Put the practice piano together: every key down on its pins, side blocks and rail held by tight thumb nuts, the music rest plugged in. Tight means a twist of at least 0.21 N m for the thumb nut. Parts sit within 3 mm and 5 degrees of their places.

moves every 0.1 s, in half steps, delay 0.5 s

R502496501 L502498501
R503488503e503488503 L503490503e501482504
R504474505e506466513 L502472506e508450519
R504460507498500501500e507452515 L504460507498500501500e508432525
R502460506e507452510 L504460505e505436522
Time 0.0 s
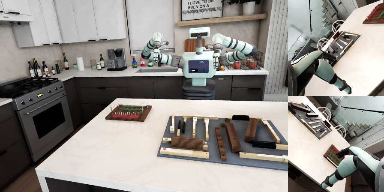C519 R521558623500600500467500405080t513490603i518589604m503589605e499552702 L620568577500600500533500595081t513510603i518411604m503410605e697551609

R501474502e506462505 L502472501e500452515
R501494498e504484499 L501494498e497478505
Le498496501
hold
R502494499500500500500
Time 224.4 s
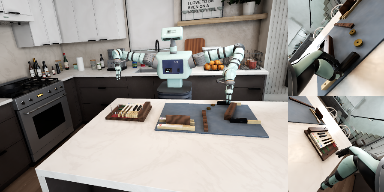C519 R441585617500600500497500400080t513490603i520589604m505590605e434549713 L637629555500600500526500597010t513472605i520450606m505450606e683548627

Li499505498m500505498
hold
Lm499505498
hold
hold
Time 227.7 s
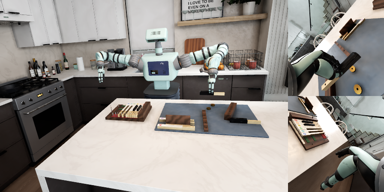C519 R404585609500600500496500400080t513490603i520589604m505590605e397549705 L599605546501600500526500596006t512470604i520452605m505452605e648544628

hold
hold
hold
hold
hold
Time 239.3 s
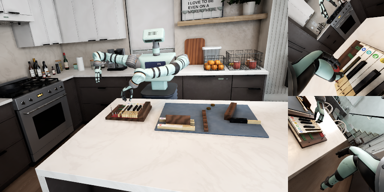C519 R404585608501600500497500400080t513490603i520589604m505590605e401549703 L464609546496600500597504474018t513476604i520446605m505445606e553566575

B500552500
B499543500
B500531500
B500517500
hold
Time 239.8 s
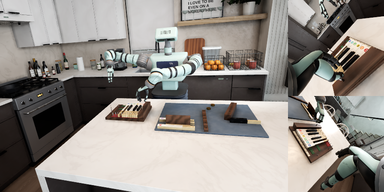C519 R434584600499600500496500400080t513490603i520589604m505590605e430549695 L494608537495600501596505474018t513476604i520446605m505445606e581566567

hold
hold
hold
hold
hold
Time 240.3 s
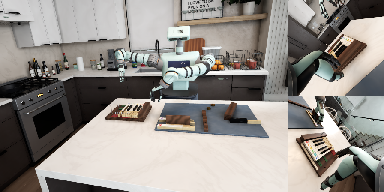C519 R451584594499600500496500400080t513490603i520589604m505590605e443549691 L511608532495600501596505474018t513476604i520446605m505445606e594566564

hold
hold
hold
hold
L522492496500494500500
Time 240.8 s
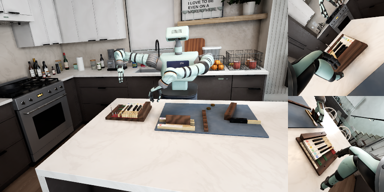C519 R450585595500600500496500400080t513490603i520589604m505590605e443549691 L509608532495600501596505474018t513476604i520446605m505445606e594566563

L542488487500486500500
L565490481501478502500
L582494474502472501500
L593496470502466499500
L599496467502464499500e598478492
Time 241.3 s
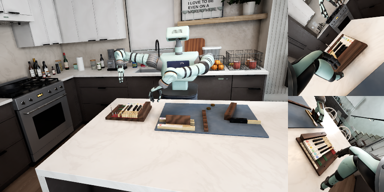C519 R449585595500600500496500400080t513490603i520589604m505590605e443549691 L509608532495600501597505475018t513476604i520446605m505445606e596566563

L602498465502464499500
L602498465502462499500
L602498465502462499500
L602496465502462499500
L602496464501464498500e568476519
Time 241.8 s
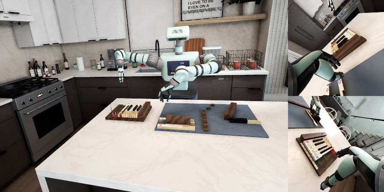C519 R450585595500600500496500400080t513490603i520589604m505590605e443549691 L529607525495600500600505500018t513476604i520446605m505445606e622562557

L602498464503464497500
L602496465501462498500
L602498465501462498500
L602496465502462499500
L602496465501462498500
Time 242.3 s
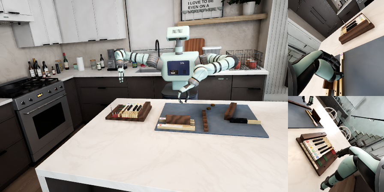C519 R450585595500600500496500400080t513490603i520589604m505590605e443549691 L557607515495600499593505536018t513476604i520446605m505445606e645557561

L600498466501462498500
L600498464501464498500e533490521
L600498464499464498500e527488521
L600500464499462498500
L599510467501462498500
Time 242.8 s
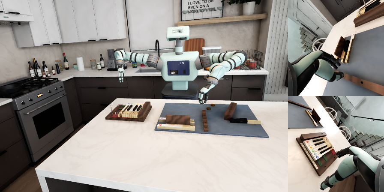C519 R450585595500600500496500400080t513490603i520589604m505590605e443549691 L585607505497600499575503567018t513476604i520446605m505445606e661553568

L595522468501464498500
L583534471499470498500
L565542479499476498500
L540540486499484498500
L521534494499492498500
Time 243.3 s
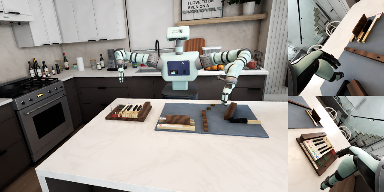C519 R450585595500600500496500400080t513490603i520589604m505590605e443549691 L612608494498600500547501588018t513476604i520446605m505445606e669551573

L508520500
hold
hold
hold
hold
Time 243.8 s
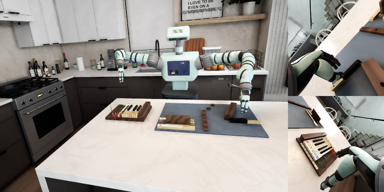C519 R450585595500600500496500400080t513490603i520589604m505590605e443549691 L630618488499600500526500597018t513476604i520446605m505445606e670556573

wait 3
L499496502
hold
hold
L501498502
L501500502
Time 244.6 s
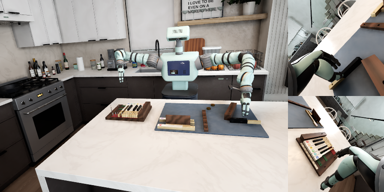C519 R450585595500600500496500400080t513490603i520589604m505590605e443549691 L630620488500600500525500597018t513476604i520446605m505445606e670556573

L502510499
L502520499
L502526499
L502526499
L502522501
L501518502
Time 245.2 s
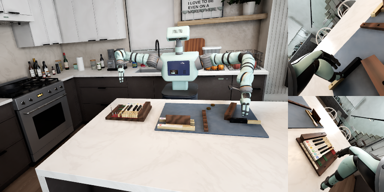C519 R450585595500600500496500400080t513490603i520589604m505590605e443549691 L630621487500600500525500597018t513476604i520446605m505445606e669557573

L501510502
hold
hold
hold
Lt500495500i500506500m500506500
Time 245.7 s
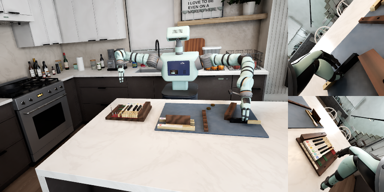C519 R450585595500600500496500400080t513490603i520589604m505590605e443549691 L630628487500600500525500597018t513476604i520446605m505445606e668560572

hold
Lt500495500i500506500m500506500
Lt500495500i500506500m500506500
Lt500499499i500502499m500502499
Lt501494498i499503498m500503498
Lt501490496i498504498m500504497
Lt501488496
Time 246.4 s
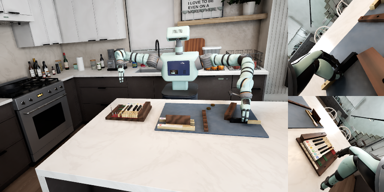C519 R450585595500600500496500400080t513490603i520589604m505590605e443549691 L630629487500600500525500597010t513472605i520450606m505450606e668560571

hold
Li499505498m499505498
hold
hold
L501486502e498492501
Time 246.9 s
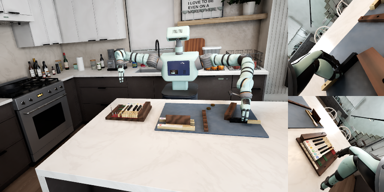C519 R450585595500600500496500400080t513490603i520589604m505590605e443549691 L630629487500600500525500597007t513471604i520452605m506452605e668560571

L501474502e498486501
L499462502e501484504
L499454504e501480502
L501444504
L502436501
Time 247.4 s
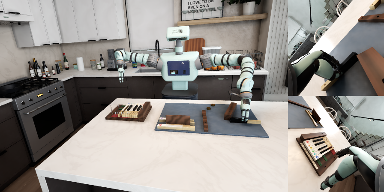C519 R450585595500600500496500400080t513490603i520589604m505590605e443549691 L630629487500600500525500597006t513471604i520452605m505452605e668560572

L501436502
L501444504
L501454502
L501464502
L501478502
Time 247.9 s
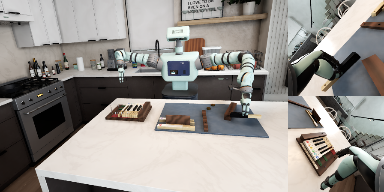C519 R450585595500600500496500400080t513490603i520589604m505590605e443549691 L630617487500600500525500597006t513471604i520452605m505452605e670554573

hold
hold
hold
B500497500
B500488500
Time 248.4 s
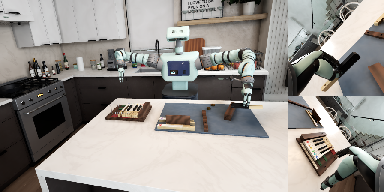C519 R450585595500600500496500400080t513490603i520589604m505590605e443549691 L630605487500600500525500597006t513471604i520452605m505452605e670550575

B501476500
B501464500
B501453499
B501444499
B501439499
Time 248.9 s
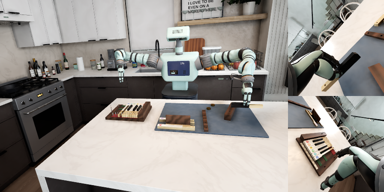C519 R449584595499600500496500400080t513490603i520589604m505590605e441549692 L630606487499600500525500597006t513471604i520452605m505452605e668550575

B501438499
B501439499
B501442499
B501448500
B501457500
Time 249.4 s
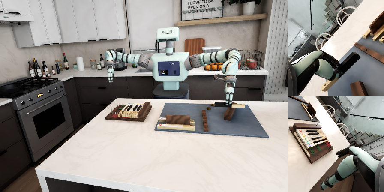C519 R422585603500600500496500400080t513490603i520589604m505590605e416549699 L602605495500600500525500597006t513471604i520452605m505452605e642550582

B501469499
B500481499
hold
Lt500490497
hold
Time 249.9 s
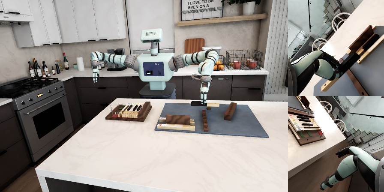C519 R392585612500600500496500400080t513490603i520589604m505590605e387549708 L572605503500600500526500597006t513471604i520452605m505452605e614550590

hold
hold
hold
hold
hold
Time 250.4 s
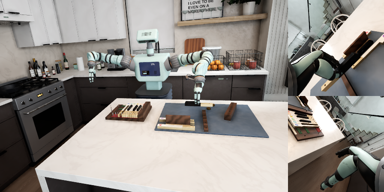C519 R390584613499600500496500400080t513490603i520589604m505590605e383549709 L570605504500600500526500597006t512471604i520452605m505452605e609550591

hold
L488492508500506500500
L469486514500512500500
L450488521500520500500
L433492529501526502500
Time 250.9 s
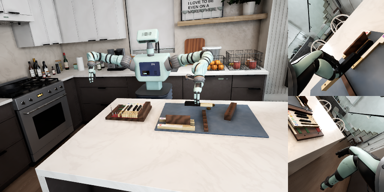C519 R389585613500600500496500400080t513490603i520589604m505590605e383549709 L568605504500600500526500597006t512471604i520452605m505452605e609550591

L421496535501532502500
L409498538501538502500
L403498540501540502500
L401498540501540502500e470504478
L402496542501540502500e463502476
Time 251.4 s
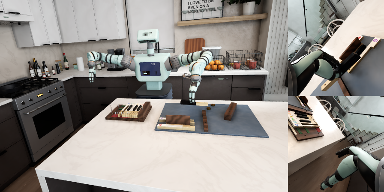C519 R389585613500600500496500400080t513490603i520589604m505590605e383549709 L558603508500600500539500592006t512471604i520452605m505452605e608550591

L402496542501540502500
L401498540501540502500
L401496540499540502500
L403496540499540502500
L404496542501540502500
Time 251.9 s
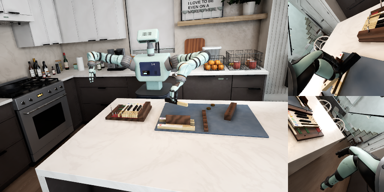C519 R389585613500600500496500400080t513490603i520589604m505590605e383549709 L532603518499600501570500572006t512471604i520452605m505452605e601551586

L404498542501540502500e432514477
L402498542499540502500
L401496540499538502500
L403496540499538502500
L404500542499540502500
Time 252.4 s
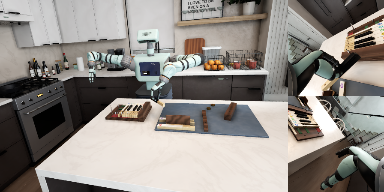C519 R389585613500600500496500400080t513490603i520589604m505590605e383549709 L505603529499600501592501540006t512471604i520452605m505452605e587555578

L406504541499540502500
L409514538499538502500
L417524536499534502500e402526513
L434534530499526502500e419526516
L453538523499520502500
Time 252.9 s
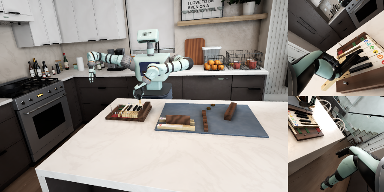C519 R389585613500600500496500400080t513490603i520589604m505590605e383549709 L477604540498600502600502503006t512471604i520452605m505452605e565560574

L474538512499512502500
L491528505
L499516504
L503502503500500500500
hold
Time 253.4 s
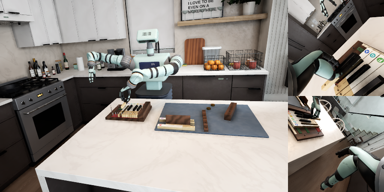C519 R388585613500600500496500400080t513490603i520589604m505590605e383549709 L456612548497600502596504474006t512471604i520452605m505452605e541568577

hold
hold
hold
hold
hold
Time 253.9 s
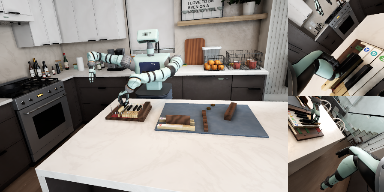C519 R389585613500600500496500400080t513490603i520589604m505590605e383549709 L454616549497600502596504472006t512471604i520452605m505452605e539571578

Li500504499m500506497
L505496503
hold
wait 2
L506504500498498499500
L508508500497496497500
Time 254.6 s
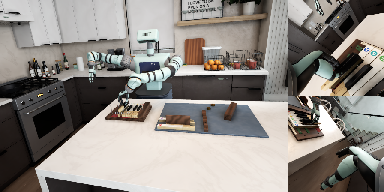C519 R389585613500600500496500400080t513490603i520589604m505590605e383549709 L454616549497600502596504472006t512471604i520452605m505452605e539571578

L506504500497496497500
hold
hold
hold
Lt502490497
hold
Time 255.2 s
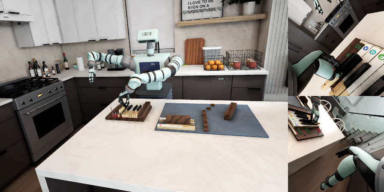C519 R389585613500600500496500400080t513490603i520589604m505590605e383549709 L455618548498600501597502474006t512471604i520452605m505452605e540571578

hold
L502502501501496504500
L502506501504494507500
L502506501
L502506501501498502500
hold
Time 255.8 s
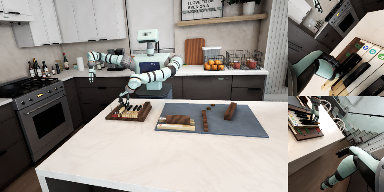C519 R389585613500600500496500400080t513490603i520589604m505590605e383549709 L455618548499600500597501474006t513471604i520452605m505452605e540571578

hold
hold
hold
hold
L502490501
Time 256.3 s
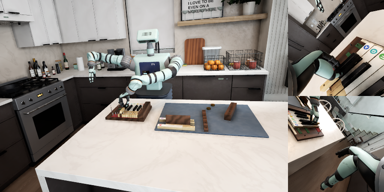C519 R389585613500600500496500400080t513490603i520589604m505590605e383549709 L455620548495600502597505477006t513471604i520452605m505452605e541573578

L502482501
L502482501
hold
hold
hold
L503498503501504498500
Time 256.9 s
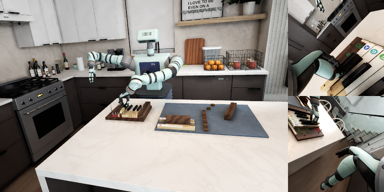C519 R389585613500600500496500400080t513490603i520589604m505590605e383549709 L455618548495600502597505477006t513471604i520452605m505452605e541572577

L503498503501506496500m499504498
L501498504501506496500
L501498504501508496500
hold
hold
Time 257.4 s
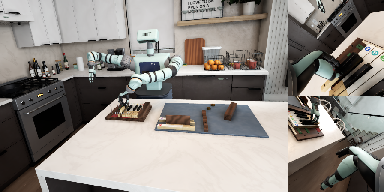C519 R389585613500600500496500400080t513490603i520589604m505590605e383549709 L455618548496600502597504476006t513471604i520452605m505452605e540572578

L503496503
hold
hold
hold
L504498501502500501500
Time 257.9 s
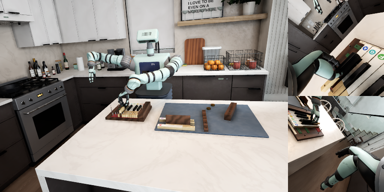C519 R389585613500600500496500400080t513490603i520589604m505590605e383549709 L455618549499600503596501472006t513471604i520452605m505452605e537572579

L504498501503498503500
L504500501
L504504501t500490497i499505498
L503506503
L503504503
L503502503
hold
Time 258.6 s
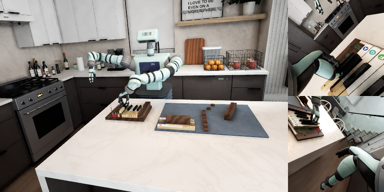C519 R389585613500600500496500400080t513490603i520589604m505590605e383549709 L455618548498600504596503473006t513471604i520452605m505452605e538572579

hold
hold
hold
L502492499506498498500
L499492498510496497500
